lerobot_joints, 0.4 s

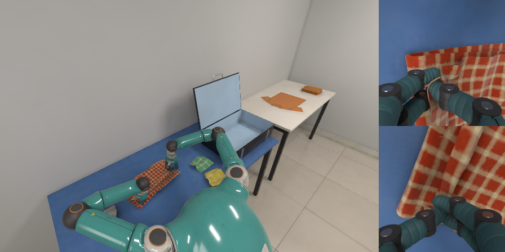R joints 115 61 -85 103 -91 77 -149, 545 -136 47, 14 0 -99, 79 61 11, 0, tips 0 -2 142, 12 -2 145, -12 7 148. L joints 119 67 -92 130 -113 78 103, 480 145 48, 40 5 -92, 91 12 40, 0, tips 0 -8 140, 12 -10 149, -12 -4 148. Torso joints 366. Base. Camera -222 329 1011, 64 -53 -56, -65 -76 -1
{"right_j1.pos": 115.5, "right_j2.pos": 61.3, "right_j3.pos": -84.8, "right_j4.pos": 103.0, "right_j5.pos": -91.5, "right_j6.pos": 77.0, "right_j7.pos": -149.4, "right_grip.pos": 0, "right_thumb_x.pos": 0.0, "right_thumb_y.pos": -2.5, "right_thumb_z.pos": 142.4, "right_index_x.pos": 11.5, "right_index_y.pos": -1.7, "right_index_z.pos": 145.3, "right_middle_x.pos": -11.5, "right_middle_y.pos": 6.6, "right_middle_z.pos": 147.9, "left_j1.pos": 119.2, "left_j2.pos": 66.7, "left_j3.pos": -92.0, "left_j4.pos": 130.4, "left_j5.pos": -112.9, "left_j6.pos": 77.6, "left_j7.pos": 102.6, "left_grip.pos": 0, "left_thumb_x.pos": 0.0, "left_thumb_y.pos": -8.2, "left_thumb_z.pos": 139.8, "left_index_x.pos": 11.5, "left_index_y.pos": -10.0, "left_index_z.pos": 149.1, "left_middle_x.pos": -11.5, "left_middle_y.pos": -3.8, "left_middle_z.pos": 148.0, "t1.pos": 366.3, "forward.pos": 0.0, "left.pos": 0.0, "turn_left.pos": 0.0}

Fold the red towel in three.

{"right_j1.pos": 113.1, "right_j2.pos": 63.0, "right_j3.pos": -85.7, "right_j4.pos": 108.1, "right_j5.pos": -95.5, "right_j6.pos": 74.1, "right_j7.pos": -151.7, "right_grip.pos": 0, "right_thumb_x.pos": 0.0, "right_thumb_y.pos": 24.1, "right_thumb_z.pos": 123.8, "right_index_x.pos": 11.5, "right_index_y.pos": -23.9, "right_index_z.pos": 130.6, "right_middle_x.pos": -11.5, "right_middle_y.pos": -23.2, "right_middle_z.pos": 130.6, "left_j1.pos": 116.1, "left_j2.pos": 64.5, "left_j3.pos": -94.2, "left_j4.pos": 135.6, "left_j5.pos": -123.1, "left_j6.pos": 80.7, "left_j7.pos": 111.2, "left_grip.pos": 0, "left_thumb_x.pos": 0.0, "left_thumb_y.pos": -28.4, "left_thumb_z.pos": 124.3, "left_index_x.pos": 11.5, "left_index_y.pos": 22.0, "left_index_z.pos": 130.1, "left_middle_x.pos": -11.5, "left_middle_y.pos": 24.4, "left_middle_z.pos": 129.9, "t1.pos": 366.2, "forward.pos": 0.2, "left.pos": -0.1, "turn_left.pos": 0.0}
